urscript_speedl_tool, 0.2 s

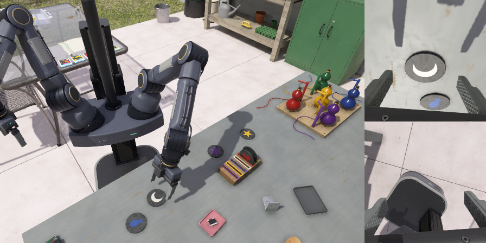R -689 730 680, 0 100 0, -86 0 51, 110. L -81 810 501, -28 93 -23, 64 0 -77, 92. Base. Camera 1663, 0 68 73, 100 0 0

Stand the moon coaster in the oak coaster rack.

speedl(in_tool([0.000, 0.000, 0.000, 0.00, 0.00, 0.00]), a=5) # right
rq_move(0) # right
speedl(in_tool([-0.003, -0.001, 0.004, -0.01, -0.03, 0.00]), a=5) # left
rq_move(41) # left
set_base([0.000, 0.000, 0.00])
